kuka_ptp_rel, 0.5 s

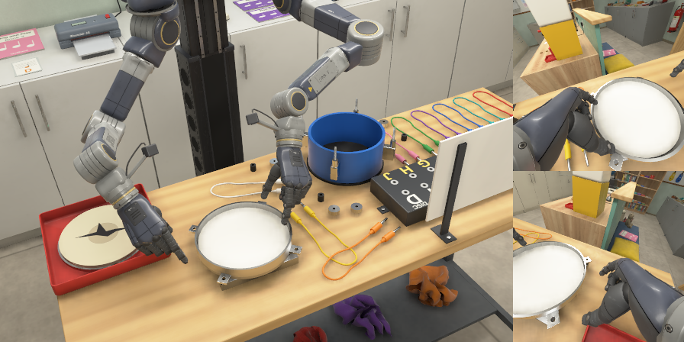R joints 67 50 -49 73 67 -74 -4, 551 -401 74, 3 43 -90, 100 -7 0, 59, tips 15 -4 124, 15 97 125, 6 44 74, -10 40 66, -22 39 59. L joints 1 79 -95 69 48 -48 89, 569 -163 76, -3 -44 -90, -100 7 0, 58, tips 15 3 124, 15 -97 125, 6 -44 74, -10 -40 66, -22 -39 59. Torso joints 597. Base. Camera 1361 -614 866, -71 37 -60, 50 86 -6

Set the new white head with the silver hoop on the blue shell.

R: PTP_REL {A1 -3.51, A2 0.11, A3 -0.21, A4 -1.34, A5 -0.30, A6 2.31, A7 2.11}
R: GRIP(58.7)
L: PTP_REL {A1 3.54, A2 -0.39, A3 -0.21, A4 -1.02, A5 3.13, A6 3.39, A7 -4.82}
